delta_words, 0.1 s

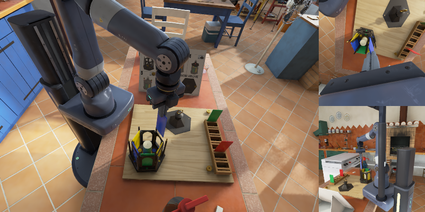R 47 422 338, 0 100 1, 84 -1 54, 2. Base. Camera 748, 6 75 66, 100 -8 0

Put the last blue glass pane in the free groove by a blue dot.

R right 1 down 7 near 1 tipaway 1 tipleft 1 close 2
